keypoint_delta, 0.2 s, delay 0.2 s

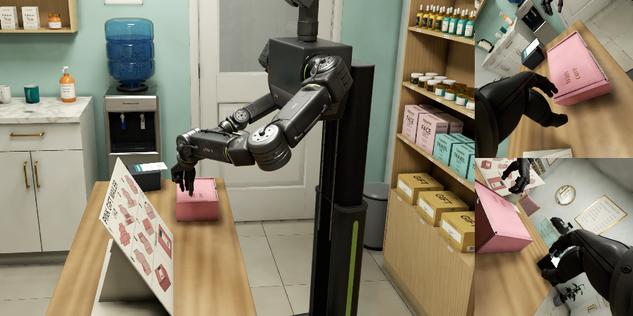R -120 639 1932, -46 86 -22, -65 -49 -58, 33, tips 12 17 105, 20 63 105, 5 62 105, -8 34 55, -18 33 50. L -150 647 1583, 4 100 -9, 40 -10 -91, 44, tips 13 -11 105, 20 -68 105, 5 -68 105, -8 -34 55, -18 -33 50. Base. Camera 768, 0 32 95, 100 -1 0

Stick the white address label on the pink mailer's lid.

R503517518457478479461465510t500500501i500500500m500500500r500500500l501500500 L499501500501499496497500504t500500500m500500500r499500500l500501500 B500500500
